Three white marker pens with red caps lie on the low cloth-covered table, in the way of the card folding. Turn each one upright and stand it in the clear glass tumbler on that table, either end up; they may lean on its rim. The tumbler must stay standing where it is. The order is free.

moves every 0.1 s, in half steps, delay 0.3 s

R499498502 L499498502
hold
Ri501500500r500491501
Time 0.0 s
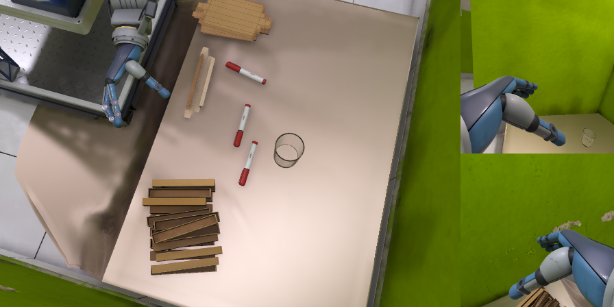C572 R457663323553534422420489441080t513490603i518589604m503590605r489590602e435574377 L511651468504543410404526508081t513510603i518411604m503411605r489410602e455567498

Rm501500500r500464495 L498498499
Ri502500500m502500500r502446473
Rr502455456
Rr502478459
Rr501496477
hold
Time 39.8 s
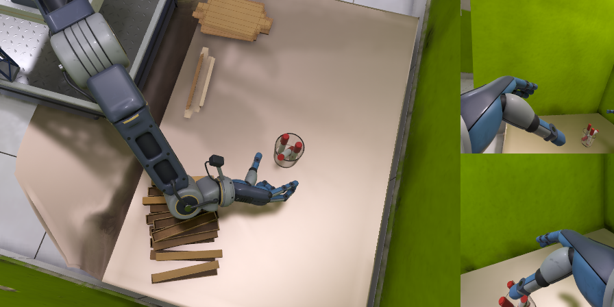C572 R522710305560536571575505434080t512490603i520589604m506590606r492534555e439642339 L511651468504543410404526508081t513510603i518411604m503411605r489410602e455567498

hold
hold
hold
hold
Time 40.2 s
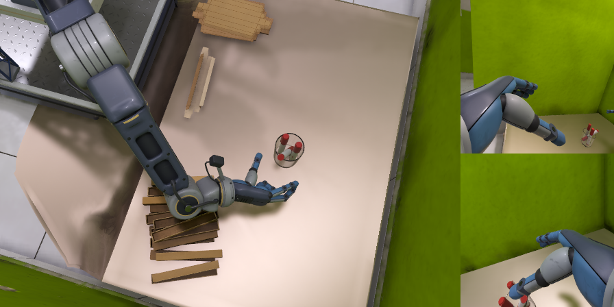C572 R522710305560536571575505434080t512490603i520589604m506590606r492534555e439642339 L511651468504543410404526508081t513510603i518411604m503411605r489410602e455567498

hold
hold
hold
hold
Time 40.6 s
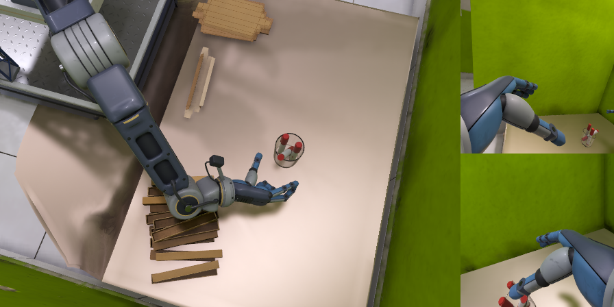C572 R522710305560536571575505434080t512490603i520589604m506590606r492534555e439642339 L511651468504543410404526508081t513510603i518411604m503411605r489410602e455567498

done
